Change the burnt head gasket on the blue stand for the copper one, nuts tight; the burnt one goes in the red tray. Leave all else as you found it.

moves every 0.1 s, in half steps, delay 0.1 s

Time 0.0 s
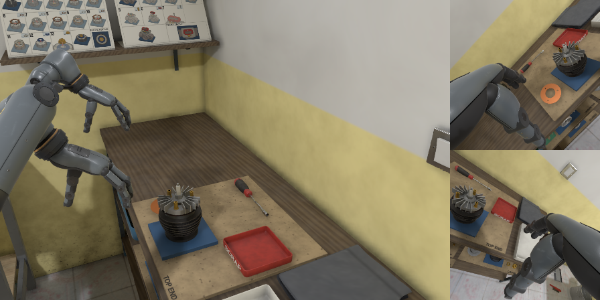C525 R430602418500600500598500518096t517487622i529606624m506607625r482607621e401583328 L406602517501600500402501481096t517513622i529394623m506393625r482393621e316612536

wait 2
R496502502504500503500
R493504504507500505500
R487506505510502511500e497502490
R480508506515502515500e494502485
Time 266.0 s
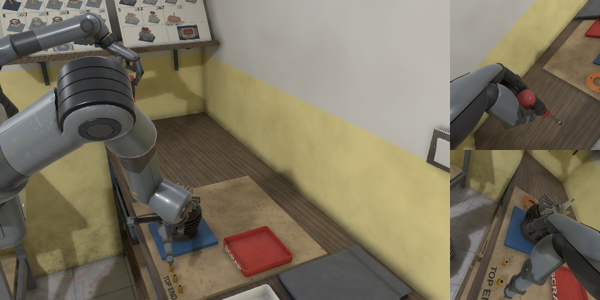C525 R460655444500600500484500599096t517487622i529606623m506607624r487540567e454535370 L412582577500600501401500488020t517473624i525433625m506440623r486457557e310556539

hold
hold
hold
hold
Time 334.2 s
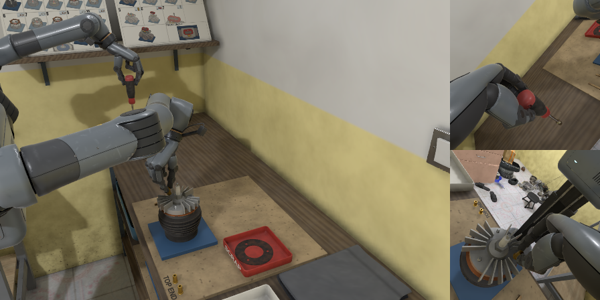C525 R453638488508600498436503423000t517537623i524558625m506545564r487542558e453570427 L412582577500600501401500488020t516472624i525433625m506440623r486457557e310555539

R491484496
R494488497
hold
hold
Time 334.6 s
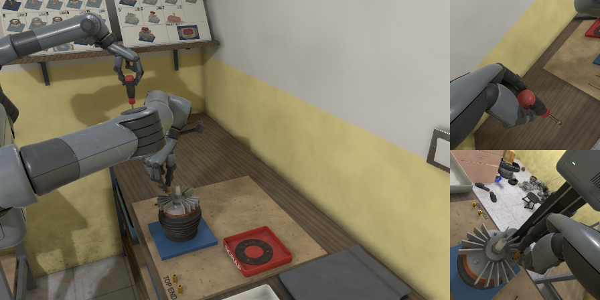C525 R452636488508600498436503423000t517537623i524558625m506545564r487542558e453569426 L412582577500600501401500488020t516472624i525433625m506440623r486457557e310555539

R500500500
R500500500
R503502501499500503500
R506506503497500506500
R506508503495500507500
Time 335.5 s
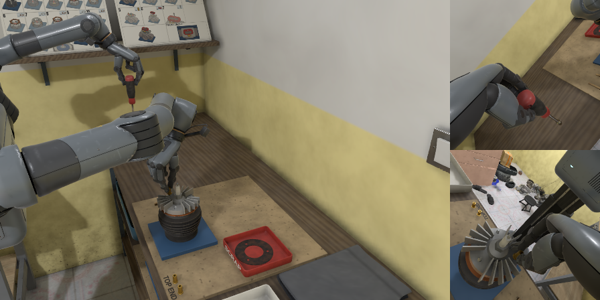C525 R454638488504600495436498423000t517537623i524558625m506545564r487542558e452572428 L412582577500600501401500488020t516472624i525433625m506440623r486457557e310555539

hold
hold
hold
hold
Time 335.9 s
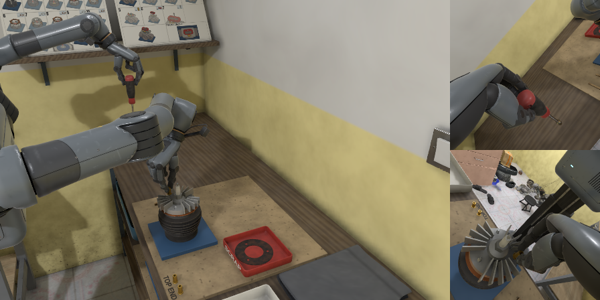C525 R454638488504600495436499423000t517536624i524557625m506545564r487542558e452572428 L412582577500600501401500488020t516472624i525433625m506440623r486457557e310555539

hold
R495494498
R492488497e500484500
R494490497e500484500
R497496499498500501500
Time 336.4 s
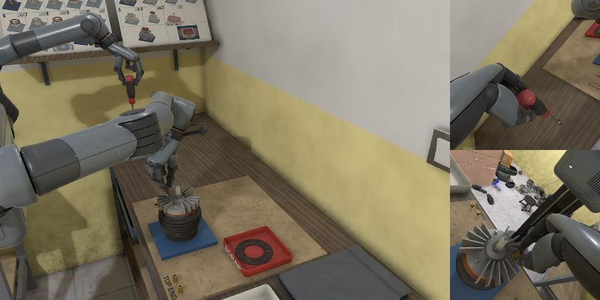C525 R453637488504600495436499423000t517536624i524557625m506545564r487542558e452571428 L412582577500600501401500488020t516472624i525433625m506440623r486457557e310555539

hold
hold
hold
R504504498505500502500
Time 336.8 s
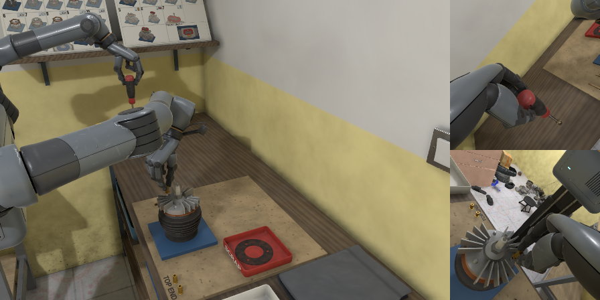C525 R452637488503600494436498423000t517536624i524557625m506545564r487542558e451570428 L412582577500600501401500488020t516472624i525433625m506440623r486457557e310556539

R505506497508500503500
R507508496508500503500
R504510500506500503500
R502510499
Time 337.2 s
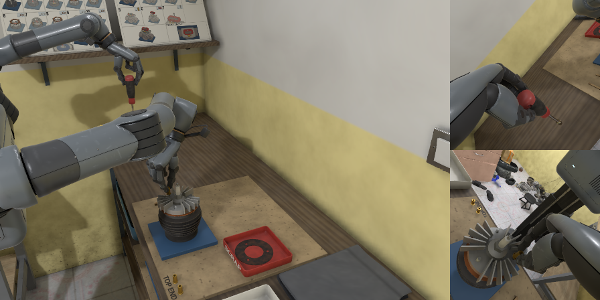C525 R454638488502600499436501423000t517536624i524557625m506545564r487542558e453571426 L412582577500600501401500488020t516472624i525433625m506440623r486457557e310556539

R500510500
R500510500
R499498498
hold
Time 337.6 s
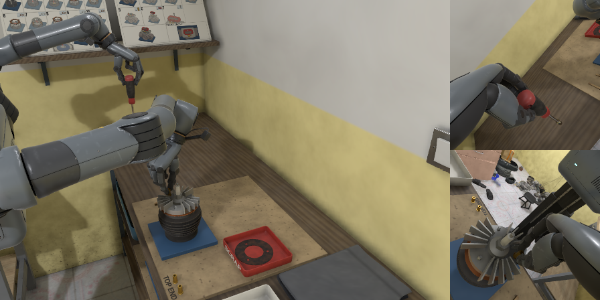C525 R453640488501600500436501423000t517536624i524557624m506545564r487542558e454572426 L412582577500600501401500488020t516472624i525433625m506440623r486457557e310556539

R500500500
Rt502508497i500494498
hold
hold
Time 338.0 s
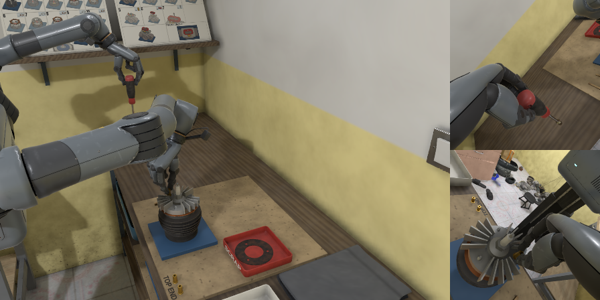C525 R453639488501600500436501423000t517536624i524557624m506545564r487542558e454572426 L412582577500600501401500488020t516472624i525433625m506440623r486457557e310556539

R501498502500534500500
R502498504500570500500
R504498503500584500500e529494456
R504498503500584500500
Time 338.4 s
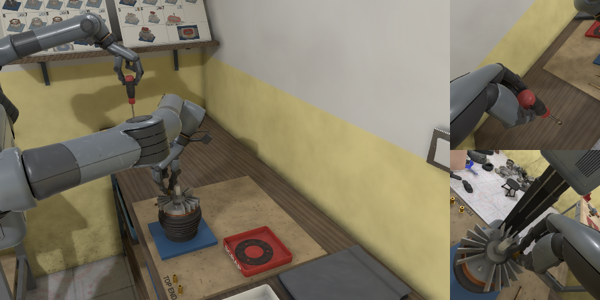C525 R454640488501600500414501449000t517537623i524557625m506545564r487542558e456573422 L412582577500600501401500488020t516472624i525433625m506440623r486457557e310556539

R504498503500582500500e530484441
R504498503501584502500
R504498503501584502500
R503498501501578502500e521476432
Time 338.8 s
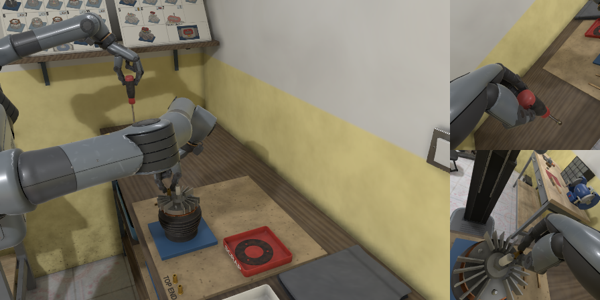C525 R455640489501600499400501509000t517537623i524558625m506545564r487542558e462569410 L412582577500600501401500488020t516472624i525433625m506440623r486457557e310556539

R501498502500548500500
hold
hold
hold
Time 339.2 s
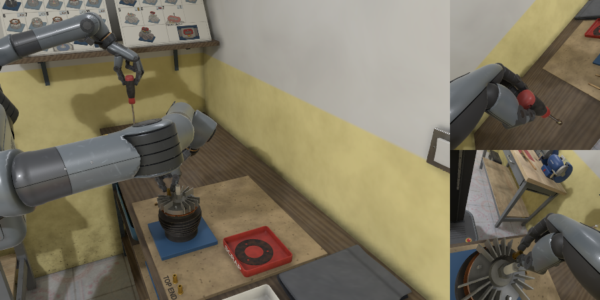C525 R455640489501600499407501537000t517537623i524557625m506545564r487542558e465566401 L412582577500600501401500488020t516472624i525433625m506440623r486457557e310556539

Rt500505499i499495498
Rt500502500i500498500
Rt500499500i500501500
Ri500501500
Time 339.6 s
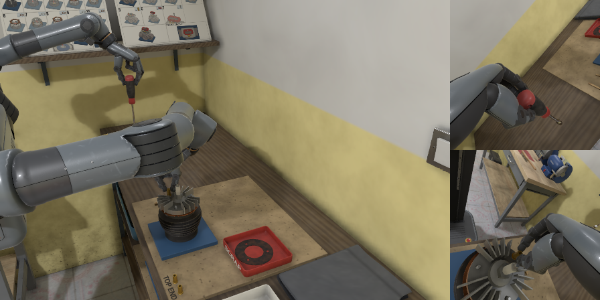C525 R455639489501600499407501537000t517536624i524558625m506545564r487542558e465566401 L412582577500600501401500488020t516472624i525433625m506440623r486457557e310556539

R500500500t500498500i500502500
Rt500498500i500503500
Rt500497500i500503500
Rt500497500m500499503r500499502
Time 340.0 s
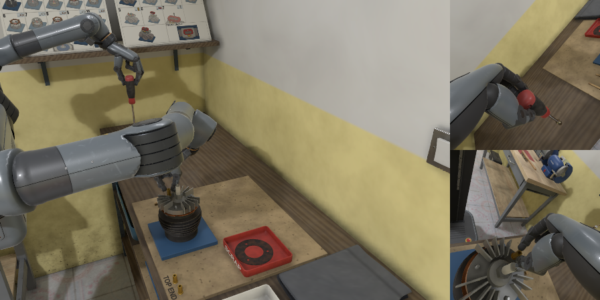C525 R455639489501600499407501537003t517533624i525561625m506545564r487542558e465566401 L412582577500600501401500488020t516472624i525433625m506440623r486457557e310556539

Rm500499504r500499503
Rm500499505r500499504
hold
Rt500499500
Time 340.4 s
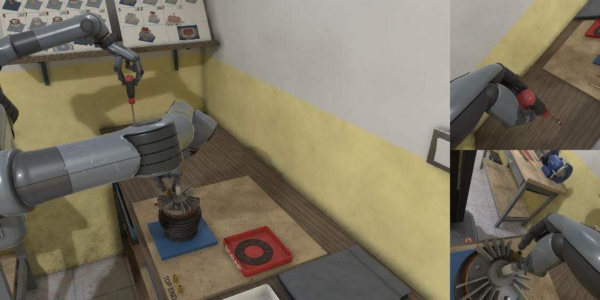C525 R455639489501600499407501537005t517531624i525562625m506544569r487541561e465566401 L412582577500600501401500488020t516472624i525433625m506440623r486457557e310556539

R499498498r500500501
R499486498
R501466497m500500502r500500502
R501438493500502500500i500501500m500500503r500499503
R503422480500506500500m500500503e499456471
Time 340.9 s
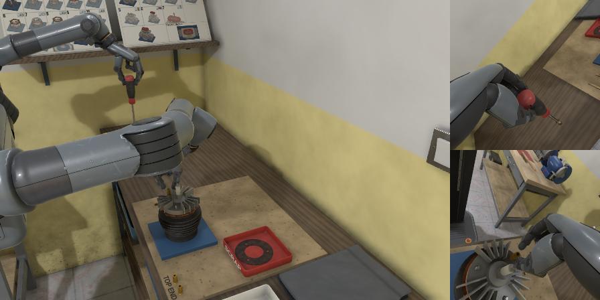C525 R455636489501600499407501537006t517530624i525562625m506544570r487541563e465565400 L412582577500600501401500488020t516472624i525433625m506440623r486457557e310556539

R510444445500522500500m500500503r500500502e502452422
R516478410501538502500e503462381
R520494388501544502500r500500501e493468361
R521500385501546502500e479474362
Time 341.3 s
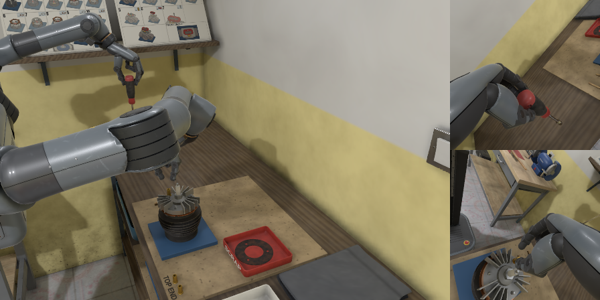C525 R457625478501600499414501551006t517530624i525563625m506543574r487540566e465556384 L412582577500600500401500488020t516472624i525433625m506440623r486457557e310556539

R518512393500546500500e469482372
R515528404500546500500e462490389
R513556421500546500500e466502414
R512580437498544501500e475510441
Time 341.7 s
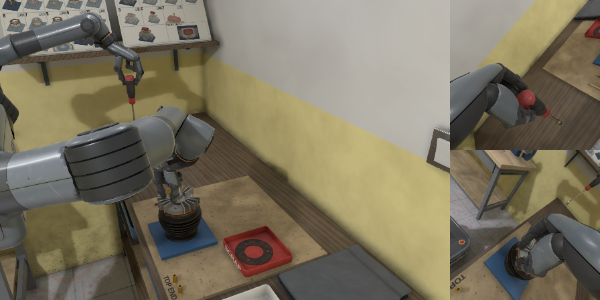C525 R461628455500600500437500578006t517530624i525563625m506544575r487540566e458551356 L412582576500600501401500489020t516472624i525433625m506440623r486457557e310556539

R511596444498544501500e481514456
R511598447500546500500e485516467
R509590452500544500500
R507582458499540498500
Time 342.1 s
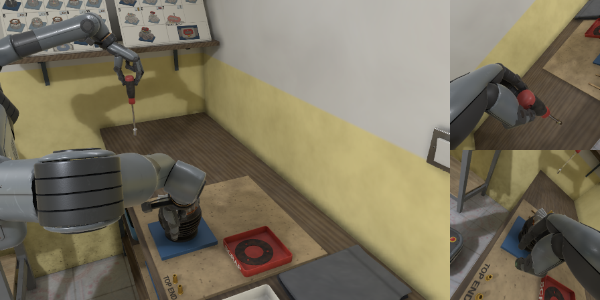C525 R463647442500600500467500594006t517530624i525563625m506544575r487540566e454554346 L412582577500600500401500488020t516472624i525433625m506440623r486457557e310556539

R505574470499532498500e501526484
R502564483502526499500e502550483
R503546492502518499500
R501520497
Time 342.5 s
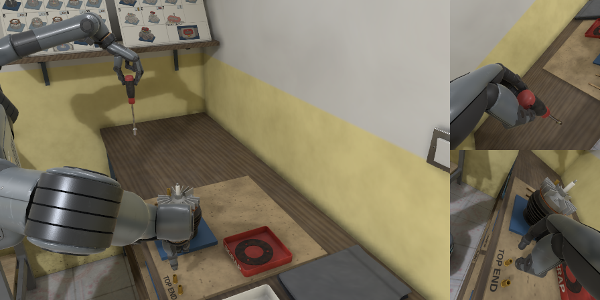C525 R464663435500600500492500600006t517530624i525563625m506544575r487540566e453560342 L412582577500600501401500488020t516472624i525433625m506440623r486457557e310556539

hold
hold
hold
hold
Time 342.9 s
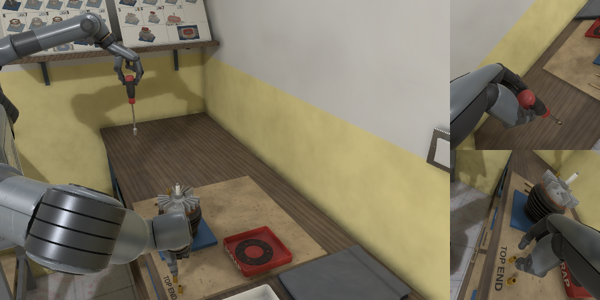C525 R463666435500600500495500600006t517530624i525563625m506544575r487540566e453564341 L412582577500600501401500488020t516472624i525433625m506440623r486457557e310556539

R504516498500502500500
R504532498500504500500
R502536499500504500500
R502528499t500503500i500497500
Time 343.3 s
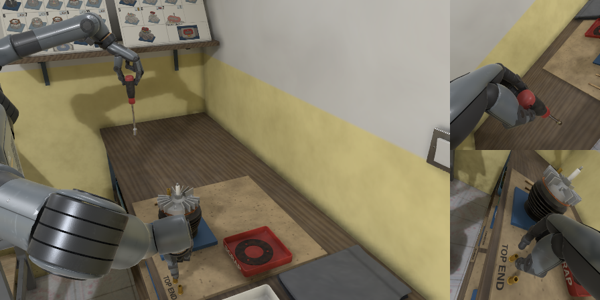C525 R464669435500600500497500600006t517530624i525563625m506544575r487540566e454567341 L412582577500600501401500488020t516472624i525433625m506440623r486457557e310556539

R500516500t500505500i499495500
Rt500505500
Rt500505500i499495500
Rt500505500i499495500
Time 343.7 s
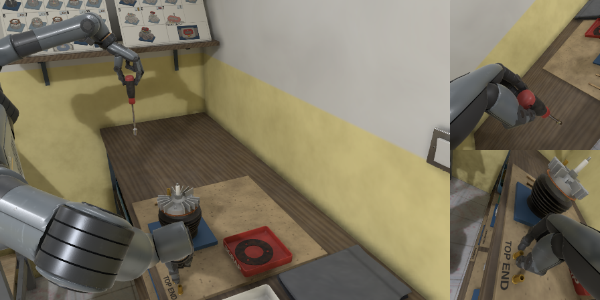C525 R464673435500600500497500600000t517534624i525559625m506544575r487540566e455570341 L412582577500600501401500488020t516472624i525433625m506440623r486457557e310556539

Rt501502499i500497499
Rt501506498i499494497m500500498r500500498
Rt501507497i499493497m500500497r500500497
Rt501508497i499492497m500500497
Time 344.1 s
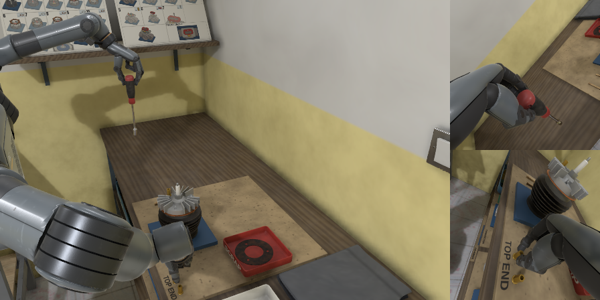C525 R464673435500600500497500600000t516535624i524557625m506544574r487540566e455570341 L412582577500600501401500488020t516472624i525433625m506440623r486457557e310556539

Rt502508498m500500497r500500497
Rm500500497r500500497
Rm500500497
Rm500500497r500500497
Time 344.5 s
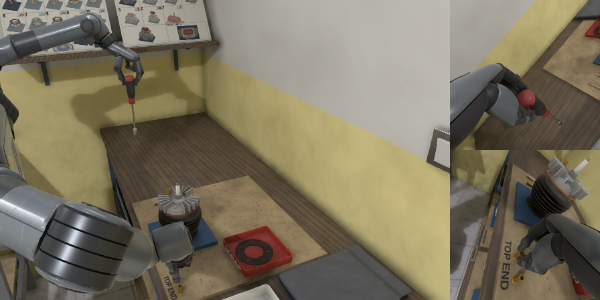C525 R464673435500600500497500600000t516536623i524557625m506544570r487540562e455570341 L412582577500600501401500488020t516472624i525433625m506440623r486457557e310556539

R499496498
R499472498500498500500m500500497r500501498
R501442502500496500500
R502414512500494500500
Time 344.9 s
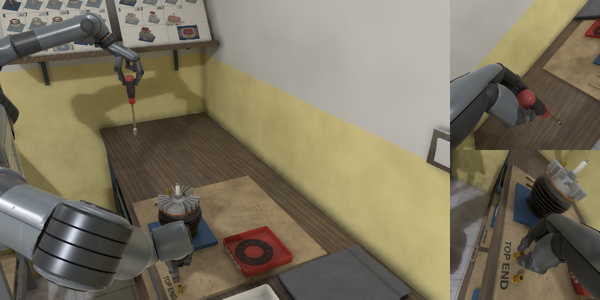C525 R464671435500600500497500600000t516537623i524557625m506544567r487541559e454568341 L412582577500600501401500488020t516472624i525433625m506440623r486457557e310556539

R502398526498490501500m500501498r500501499
R503394539498488501500
R506396549498488501500
R507398553498488501500e501464524
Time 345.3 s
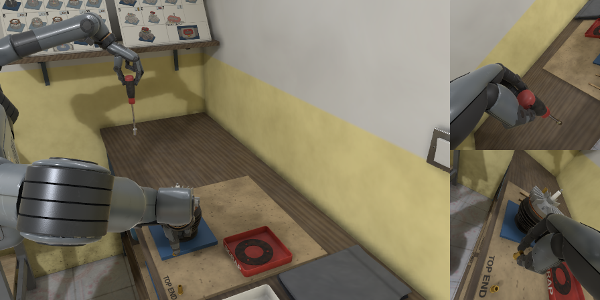C525 R465650440500600500491500600000t516537623i524557625m506545564r487542558e452554342 L412582577500600501401500488020t516472624i525433625m506440623r486457557e310556539

R508400554500488500500e504468529
R509408561500488500500e511474537
R510422570500488500500e520480551
R512450587500488500500e531488576
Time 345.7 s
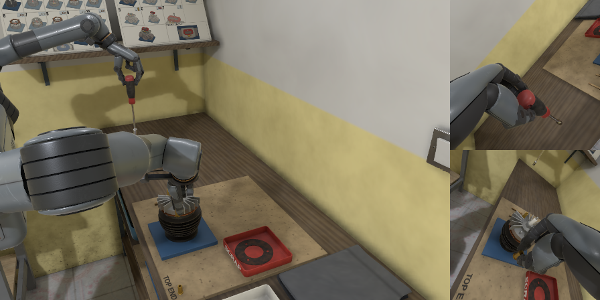C525 R467629452500600500482500598000t516537623i524557625m506545564r487542558e453547349 L412582577500600501401500488020t516472624i525433625m506440623r486457557e310556539

R517480602501488502500e540502597
R520496611501488502500e538512607
R518504611500490500500e532522608
R513524588500490500500e523530592
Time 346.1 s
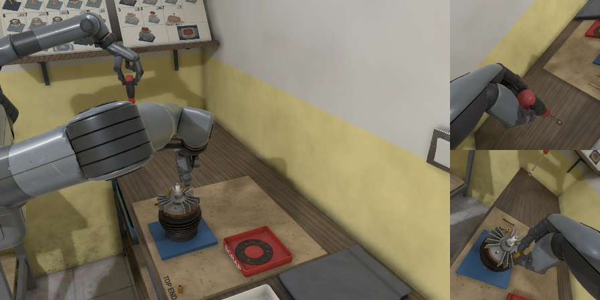C525 R471622473499600500473500596000t516537623i524557625m506545564r487542558e460547368 L412582577500600501401500488020t516472624i525433625m506440623r486457557e310556539

R510546562502490499500e517536570
R507560530504492498500
R504562507
R501540497
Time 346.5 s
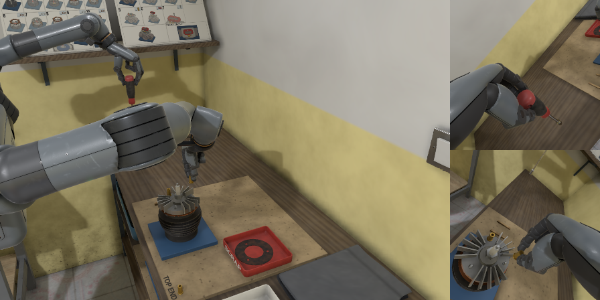C525 R473631488499600500465500594000t516537623i524557625m506545564r487542558e465554384 L412582577500600501401500488020t516472624i525433625m506440623r486457557e310556539

hold
hold
hold
hold
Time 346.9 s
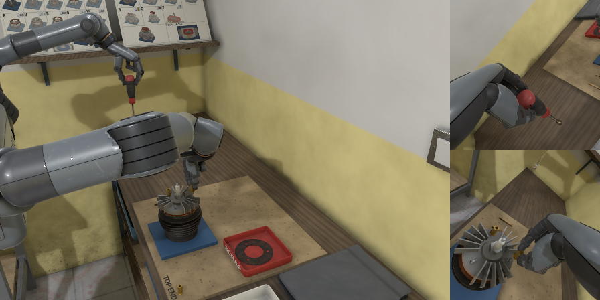C525 R473636488500600500465500594000t516537623i524557625m506545564r487542558e465557384 L412582577500600501401500488020t516472624i525433625m506440623r486457557e310556539

R500502496
R500506491
R497506490
R496508493
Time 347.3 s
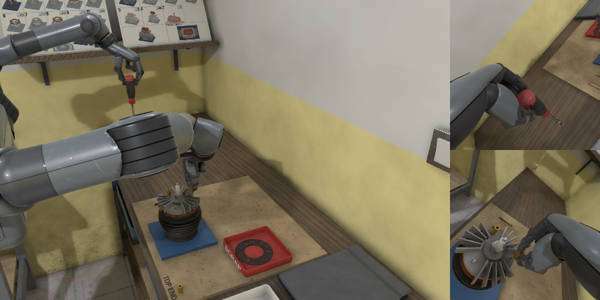C525 R473636487500600500466500594000t516537623i524557625m506545564r487542558e465557384 L412582577500600501401500488020t516472624i525433625m506440623r486457557e310556539

R497510495
R500510496
R501510497
R499512498t503507498
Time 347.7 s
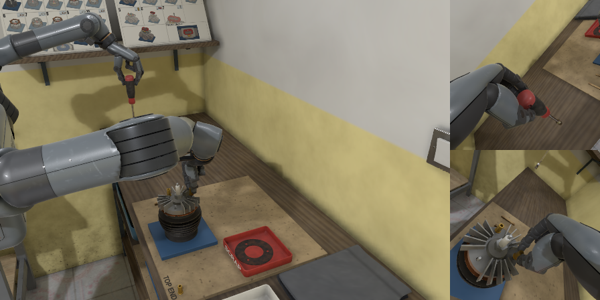C525 R472638486500600501465499594000t516537623i524557625m506545564r487542558e465558383 L412582577500600501401500488020t516472624i525433625m506440623r486457557e310556539

R499510498
R499498498
hold
hold
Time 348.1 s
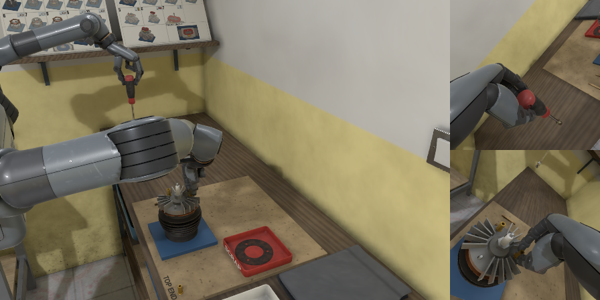C525 R472639485500600501465500594000t516536624i524557625m506545564r487542558e466558383 L412582577500600501401500488020t516472624i525433625m506440623r486457557e310556539

hold
hold
hold
R500488504
R500480509
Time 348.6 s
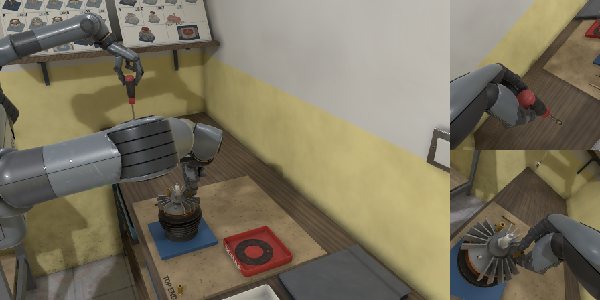C525 R472639485500600500465500594000t517536624i524557625m506545564r487542558e466558383 L412582577500600501401500488020t516472624i525433625m506440623r486457557e310556539

R501484506
hold
hold
hold
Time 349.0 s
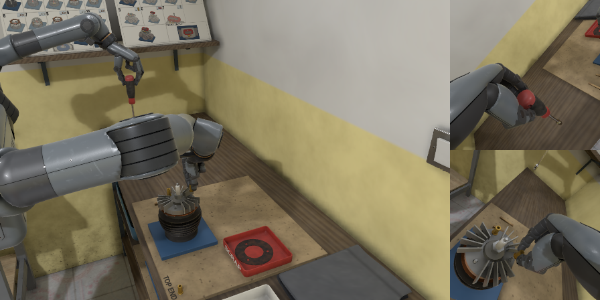C525 R473636487500600500465500594000t517536624i524557625m506545564r487542558e465557383 L412582577500600501401500488020t516472624i525433625m506440623r486457557e310556539

R499502498
R499506498
R498510496
R498510496
R500512496
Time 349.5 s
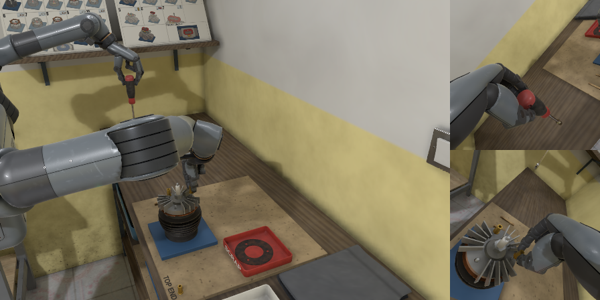C525 R472638486500600500465500594000t517536624i524557625m506545564r487542558e466558383 L412582577500600501401500488020t516472624i525433625m506440623r486457557e310556539

R501512497
R499512498
R500510500
R500510500
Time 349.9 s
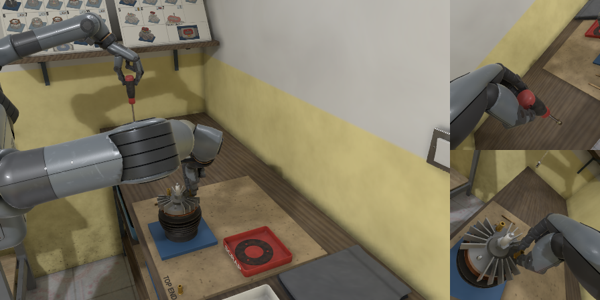C525 R472640486500600500465499594000t517536624i524557625m506545564r487542558e466559383 L412582577500600501401500488020t516472624i525433625m506440623r486457557e310556539

hold
R499498498
hold
hold
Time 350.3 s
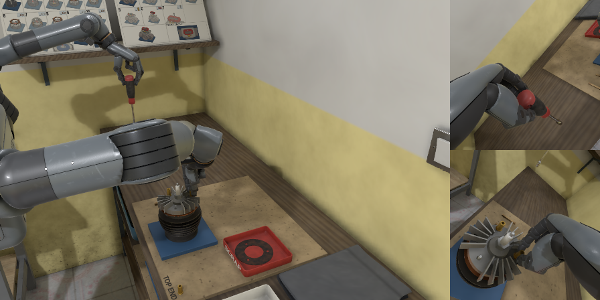C525 R472640486500600501465499594000t516536624i524556625m506545564r487542558e466559383 L412582577500600501401500488020t516472624i525433625m506440623r486457557e310556539

hold
hold
hold
R501500497497524499500
R501502497497548499500
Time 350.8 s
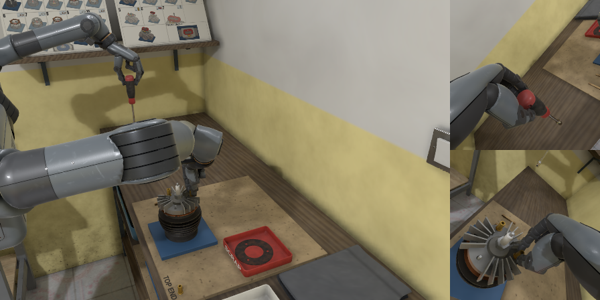C525 R472641486500600500468500595000t516536624i524556625m506545564r487542558e466559383 L412582577500600501401500488020t516472624i525433625m506440623r486457557e310556539

R500502496500554500500e465404528
R500500496502544499500
R503500496500532500500e462432540
R500502496499526503500e487478509
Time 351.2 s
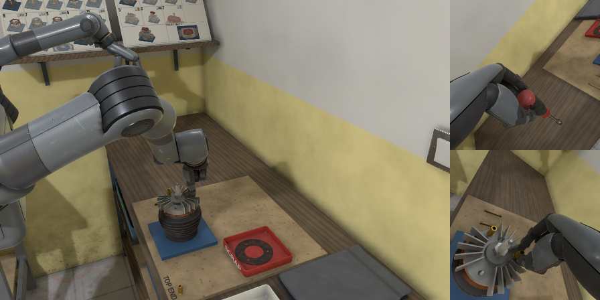C525 R473640486501600500502500600000t516536623i524557625m506545564r487542558e459542389 L412582577500600501401500488020t516472624i525433625m506440623r486457557e310556539

R498502496499526503500
R500502496500526500500e524538465
R500500496502526499500
R500502496500542500500
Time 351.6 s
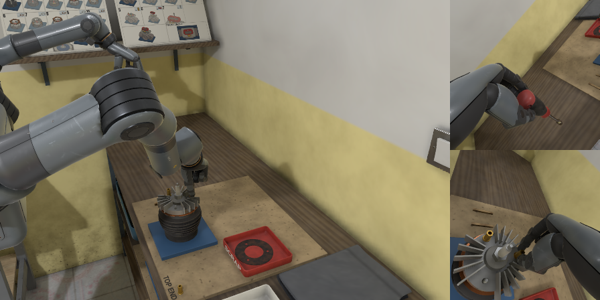C525 R473640485500600500521500598000t516537623i524557625m506545564r487542558e460542387 L412582577500600501401500489020t516472624i525433625m506440623r486457557e310556539

R500502496500566500500e518546479
R499500494500580500500
R499502494500584500500
R500502496500564500500
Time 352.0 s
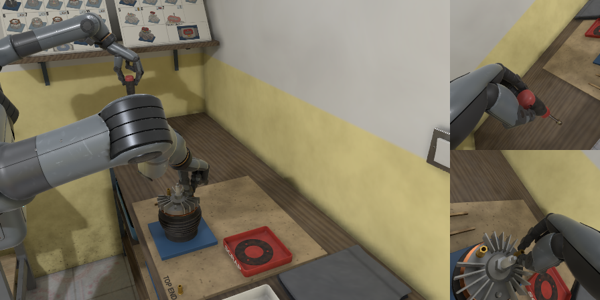C525 R472640485500600500564500577000t516538623i524558625m506545564r487542558e463550383 L412582577500600501401500488020t516472624i525433625m506440623r486457557e310556539

R500502496499530498500
hold
R501502497498502501500
hold
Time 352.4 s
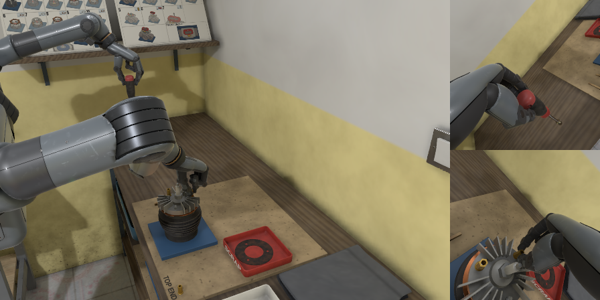C525 R472640485501600500578499562000t516538623i524558625m506545564r487542558e464552387 L412582577500600501401500488020t516472624i525433625m506440623r486457557e310556539

hold
Rt504505499
Rt502502500i500496499
Rt500499500i500501500
hold
Rt500497500i500501500
Ri500502499
Rt499494501i500503500
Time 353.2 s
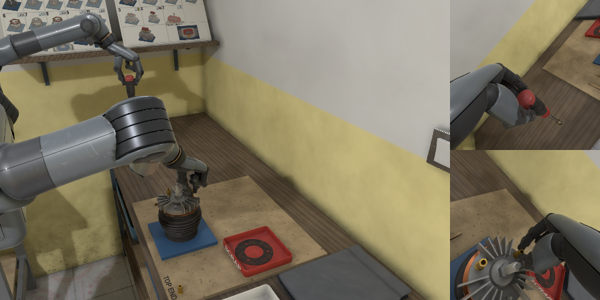C525 R472640484500600500579500562000t516539622i525560625m506545564r487542558e464552387 L412582577500600501401500488020t516472624i525433625m506440623r486457557e310556539

Rt499493501i500504500
Rt499492501i500502500
Rt499491501
Rt499491501
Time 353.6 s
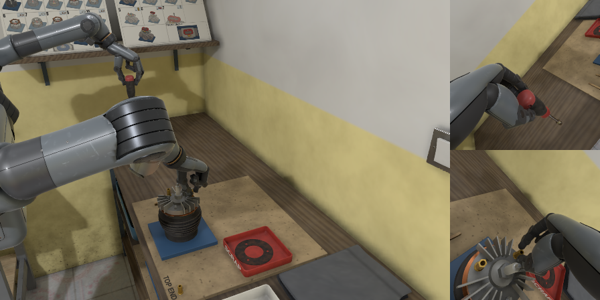C525 R473640485500600500579500562001t517537622i525563625m506545564r487542558e464552387 L412582577500600501401500488020t516472624i525433625m506440623r486457557e310556539

Rt499490502
hold
R496492497t498490502
R495478496t498490502e494482497
R496450493t498490502e488466486
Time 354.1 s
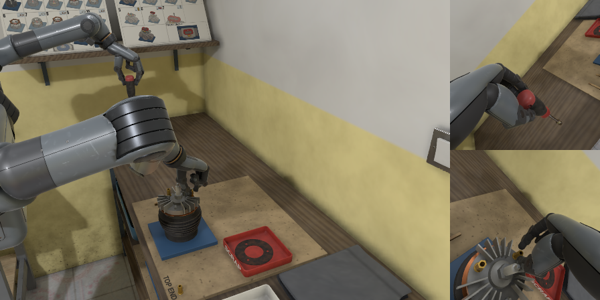C525 R473639485500600500579500562006t516532623i525563625m506545564r487542558e464552387 L412582577500600501401500488020t516472624i525433625m506440623r486457557e310556539

R500420491t500499501m500499503r500499503e483452473
R497428463500490500500t501504500m500499507r500499505e483458441
R493460427500476500500m500499507r500499505e483478403
R493486397500468500500m500500506r500499505e479498375
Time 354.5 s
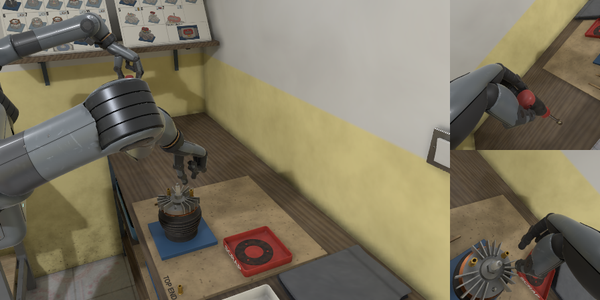C525 R472626479501600500575500566008t516528624i525563625m506543569r487541561e460544380 L412582577500600500401500488020t516472624i525433625m506440623r486457557e310556539

R494496386500466500500t501501500m500500504r500499504e469506367
R493512388501464502500m500500503r500500503e461518374
R492534403499464503500e461526396
R492556416498466501500e467532420
